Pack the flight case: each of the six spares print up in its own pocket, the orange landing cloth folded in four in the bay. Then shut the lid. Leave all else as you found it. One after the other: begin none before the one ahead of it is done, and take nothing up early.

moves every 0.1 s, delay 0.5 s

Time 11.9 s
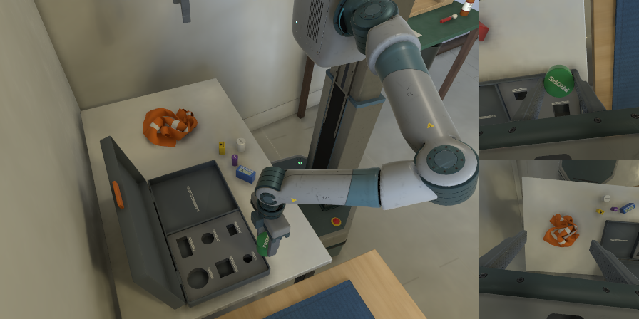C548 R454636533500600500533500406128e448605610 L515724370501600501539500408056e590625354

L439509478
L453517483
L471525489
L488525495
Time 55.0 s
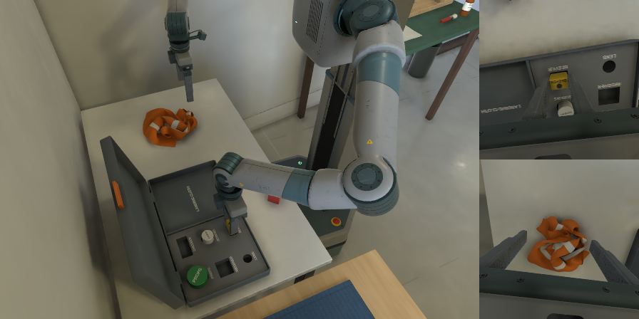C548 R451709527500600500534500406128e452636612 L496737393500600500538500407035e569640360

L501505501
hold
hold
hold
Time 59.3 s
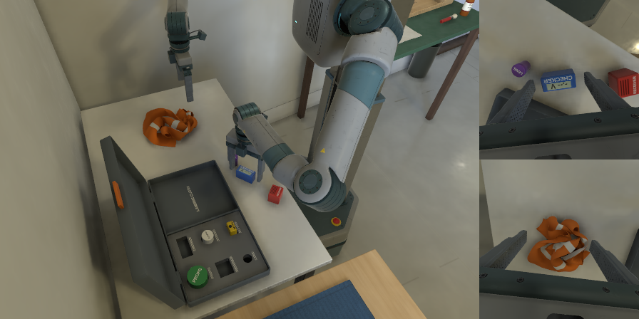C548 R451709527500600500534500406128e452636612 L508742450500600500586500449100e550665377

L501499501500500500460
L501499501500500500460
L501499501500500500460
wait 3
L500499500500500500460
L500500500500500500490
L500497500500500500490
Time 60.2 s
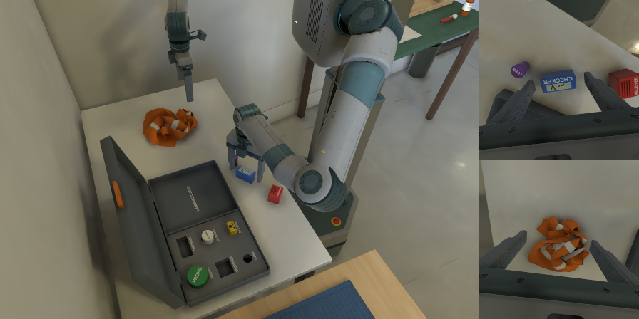C548 R451709527500600500534500406128e452636612 L508743450500600500586500449100e550665377

L501487500500500500490
L500473499
L496457493500502501500
L490449484500504500500
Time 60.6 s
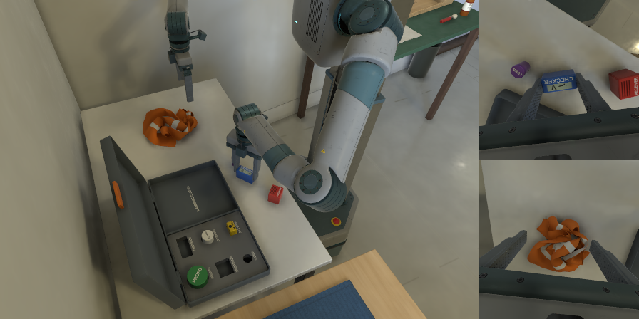C548 R451709527500600500534500406128e452636612 L508742450500600500586500449065e550665377

L480457469500509500500e497463480
L471473455500512499500e503462479
L464487445500514500500e508466480
L461495441500515500500
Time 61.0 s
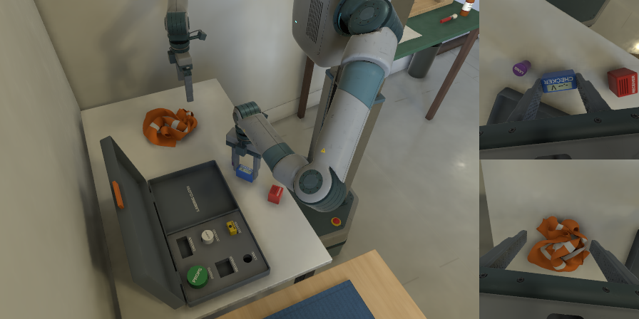C548 R451709527500600500534500406128e452636612 L508739450500600500586500449065e550664377

L460498440500515501500
L460498439500515501500
L460498439499515501500
L460498439499516501500
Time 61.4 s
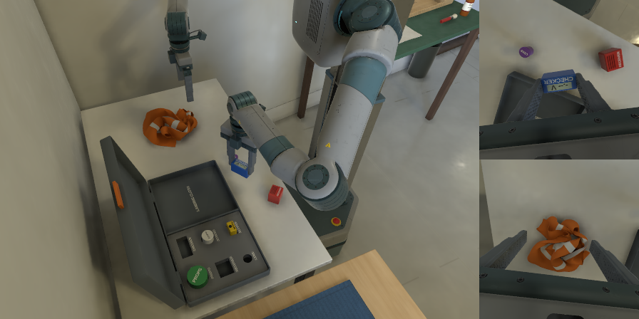C548 R451709527500600500534500406128e452636612 L501725439500600500581500441065e550651369

L460499440499516501500
L460499440499516501500e488488501
L460499440499516501500e484489503
L460499440499516501500
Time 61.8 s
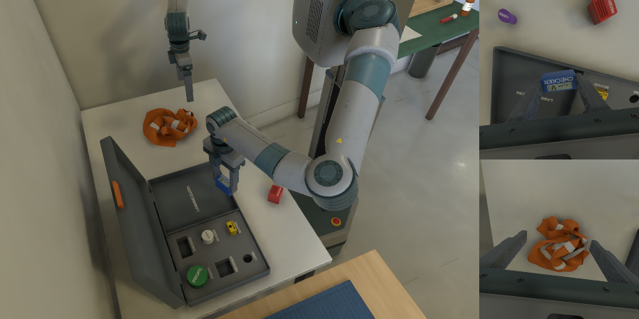C548 R451709527500600500534500406128e452636612 L489725422501600501571500429065e552645366

L463505444499514501500
L467512450499513501500
L478522467
L488526482499505501500
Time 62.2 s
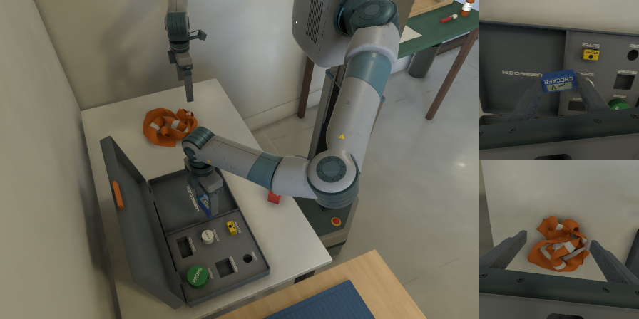C548 R451709527500600500534500406128e452636612 L474725400500600501555500417065e550640365

L497522494
hold
hold
hold
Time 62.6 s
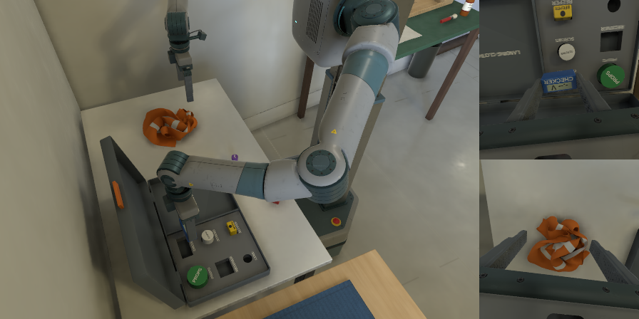C548 R451709527500600500534500406128e452636612 L463726383500600501543501410065e545639367

hold
L501500502
L502501502500500499500
L503502502
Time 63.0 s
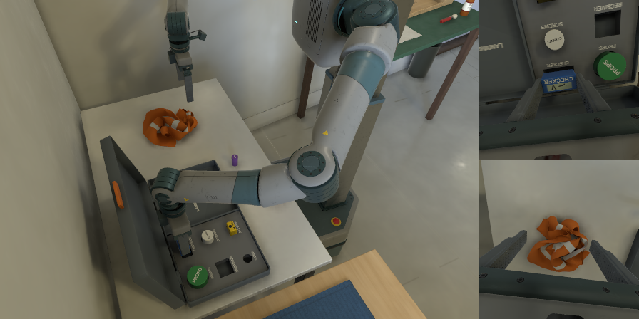C548 R451709527500600500534500406128e452636612 L460734378500600500539500408065e542643370

L502503501
L502505501
L501506500
L501506500
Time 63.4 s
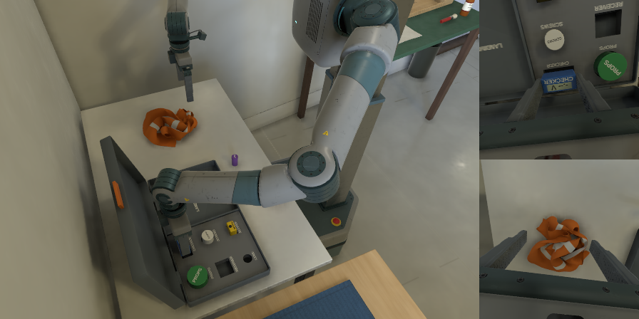C548 R451709527500600500534500406128e452636612 L460734378499600500539500408065e542643370

L501506500
L501506501
L501506501
L501506501
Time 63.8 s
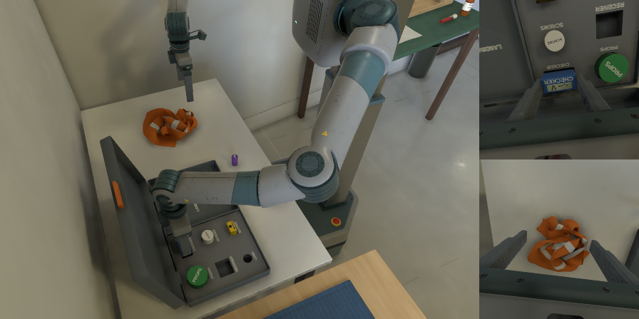C548 R451709527500600500534500406128e452636612 L460736379500600500539500408065e542644370

L501506501
L501506501
L501505500
L501503500
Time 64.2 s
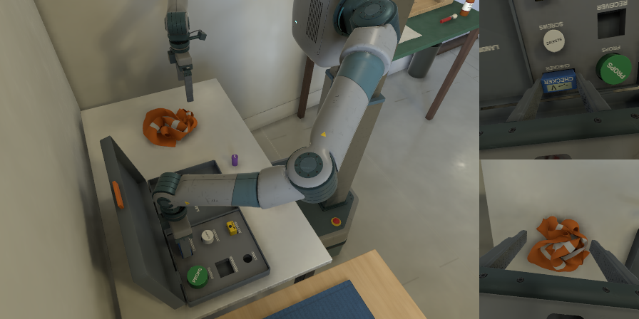C548 R451709527500600500534500406128e452636612 L460738379500600500539500408065e542645371

hold
hold
L501501501500501500514
hold
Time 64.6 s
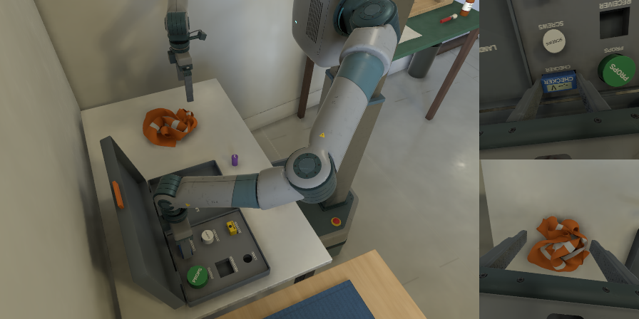C548 R451709527500600500534500406128e452636612 L460741379500600500539500408065e541646371

hold
L501499501500500500500
L501495501
L501484501
L502471504e502484493
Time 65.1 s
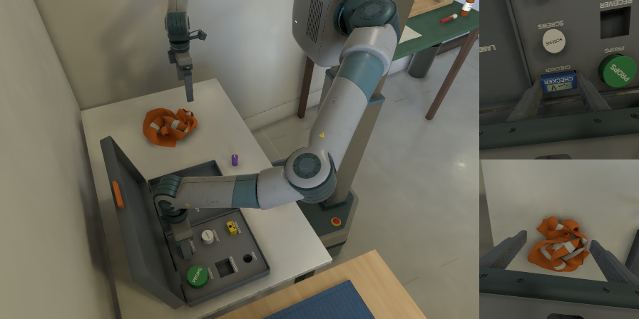C548 R451709527500600500534500406128e452636612 L460741379500600500539500408073e541647372

L507461516
L514460531
L521472548
L526485559
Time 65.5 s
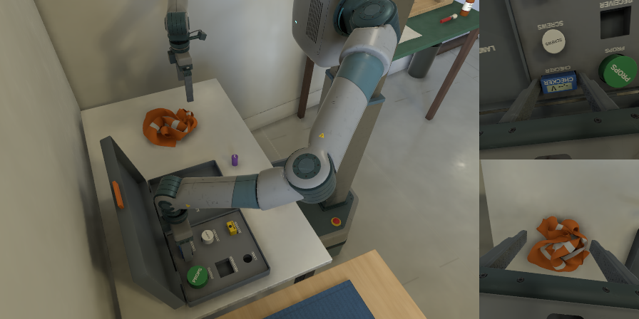C548 R451709527500600500534500406128e452636612 L460741379501600500538500408079e541647372

L529495566
L530499567
L530499568
L530500568e492509507
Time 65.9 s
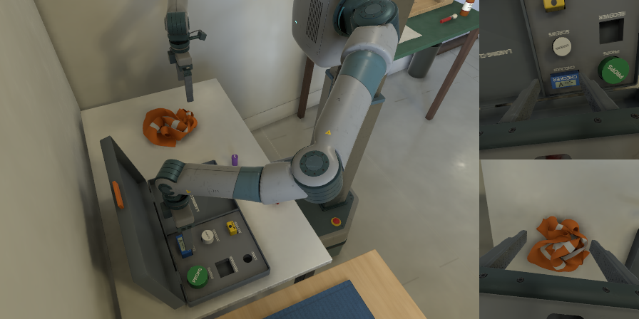C548 R451709527500600500534500406128e452636612 L463730384500600500538500408079e543641368

L530500568e488511510
L530499568
L530499568
L529499568
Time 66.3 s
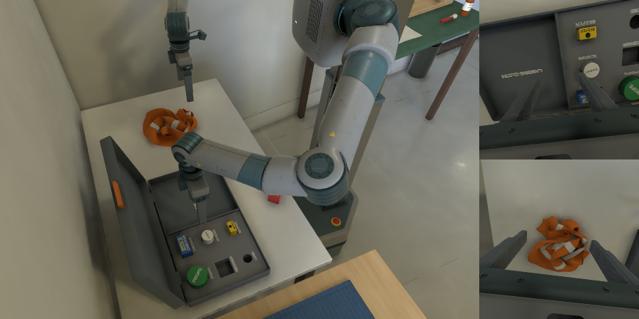C548 R451709527500600500534500406128e452636612 L471728405500600499538499408079e546642367

L530499567
L530500567
L530500567
L528503563
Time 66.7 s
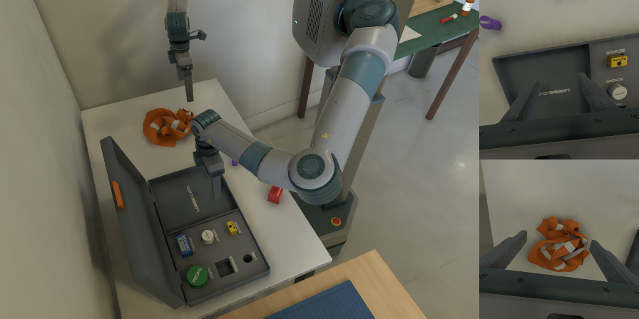C548 R451709527500600500534500406128e452636612 L481728427500600499538499408079e543646370

L522506551e479521529
L516509536e486517522
L509507520e492509512
hold
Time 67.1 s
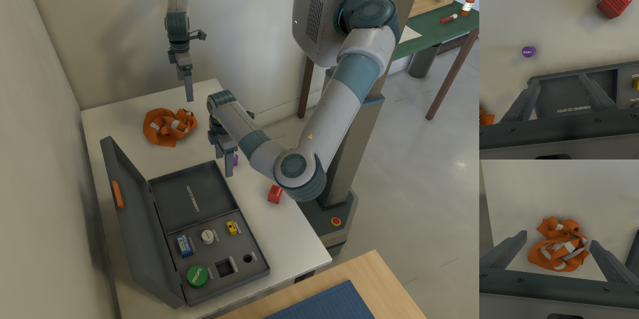C548 R451709527500600500534500406128e452636612 L491728449500600500538500408079e537653377

L502501502
hold
hold
hold
